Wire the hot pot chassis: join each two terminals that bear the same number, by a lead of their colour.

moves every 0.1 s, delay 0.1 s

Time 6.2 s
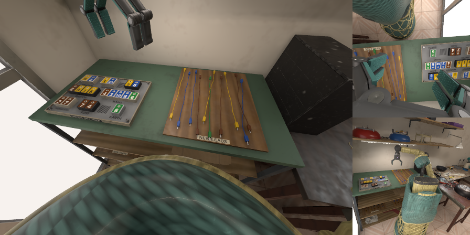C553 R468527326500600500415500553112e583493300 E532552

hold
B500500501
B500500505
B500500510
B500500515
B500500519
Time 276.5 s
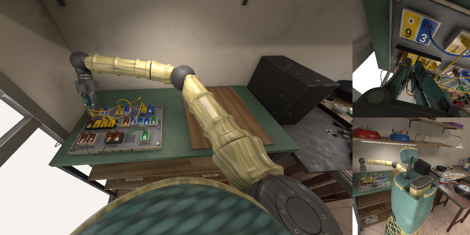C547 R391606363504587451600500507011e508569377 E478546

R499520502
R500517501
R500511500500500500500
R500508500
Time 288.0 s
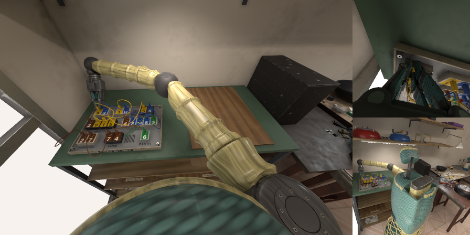C547 R382617387503581441600501507011e488573369 E478546

R500501500500500499500
R500500500
hold
hold
R500500499500500500511
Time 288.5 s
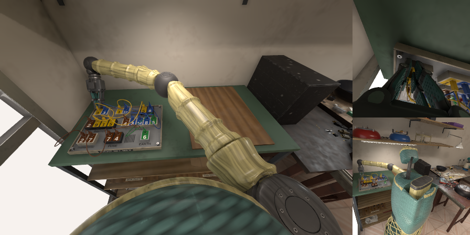C547 R382616386504581441600500507011e488573369 E478546

hold
hold
hold
R500496502
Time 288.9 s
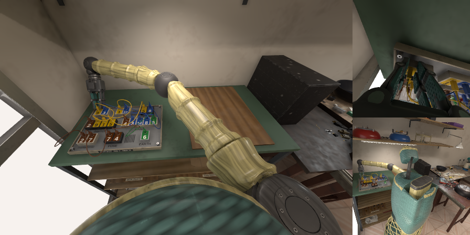C547 R382617386504581441600500507022e488573369 E478546

R500489505
R500476509502500500504
R499462513506499500500
R499450514512500501500
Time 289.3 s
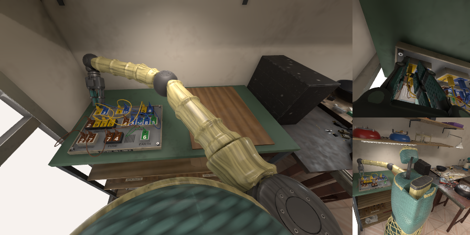C547 R382611389504581442600500506025e487570368 E478546

R501443511517500501500
R510443510520500502524
R520449507520500502500
R533457505518500501500
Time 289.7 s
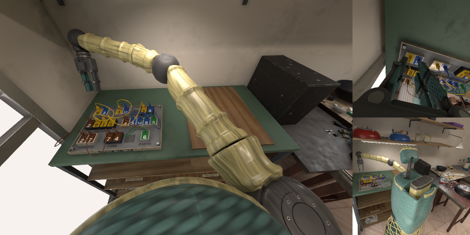C547 R384588394503593463600500507038e491551367 E478546

R544464503516500501500e559467513
R549470502514500501500e561474512
R548473502513500501500e556476508
R538479501510500500500
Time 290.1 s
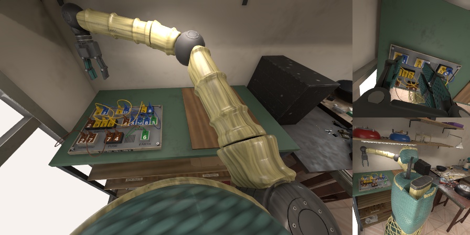C547 R401572396501599488600500507050e515535372 E478546

R526485500507500500500
R513493500504500500500
R505497501
hold
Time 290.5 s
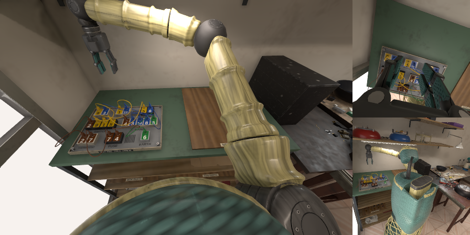C547 R414565396499600501600501507050e530529373 E478546

hold
hold
R500500499
hold
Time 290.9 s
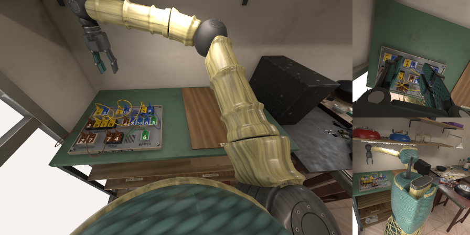C547 R414565396500600501600500507050e530529373 E478546

hold
hold
hold
hold
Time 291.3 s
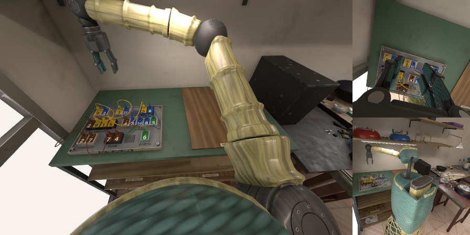C547 R414565396500600500600500507050e530529373 E478546

hold
hold
hold
hold
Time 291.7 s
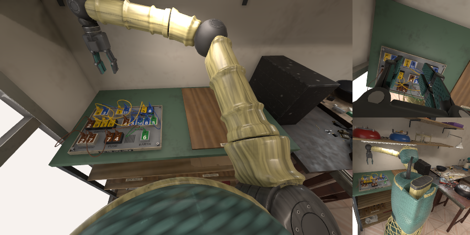C547 R414565396500600500600500507050e530529373 E478546

done
